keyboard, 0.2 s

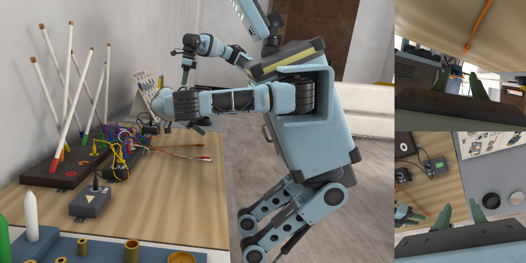R -52 172 1510, -10 99 0, 6 0 100, 43. L 43 348 1241, 77 57 29, -36 1 93, 45. Base. Camera 421, 2 27 96, 100 -9 0

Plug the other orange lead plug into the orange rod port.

L> f10 w1 x20
